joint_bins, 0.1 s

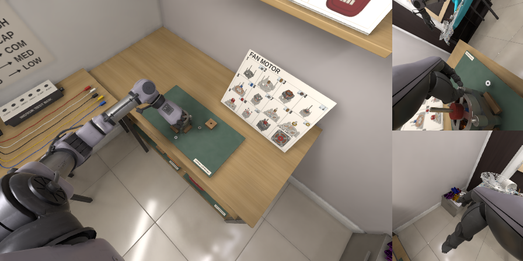R joints -3 7 135 -21 -100 67, 402 -362 246, 31 13 -94, 38 -92 0, 96, tips 15 -12 123, 26 105 124, 5 106 125, -16 106 122, -40 102 103. L joints 4 43 93 89 -80 -101, 447 376 105, 35 -15 -93, 10 99 -13, 0, tips 15 -37 123, 21 -56 125, 5 -45 63, -12 -43 56, -28 -40 51. Torso joints 480. Base. Head 43 63. Camera 206 43 833, 33 31 -89, 68 -73 0

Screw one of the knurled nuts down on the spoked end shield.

128 128 128 128 128 128 255 128 128 128 128 128 128 128 128 128 128 128 128 128 128 128 127 130 130 129 129 130 0 128 128 129 128 127 129 128 128 129 128 128 129 128 129 129 128 128 128 128 128 128
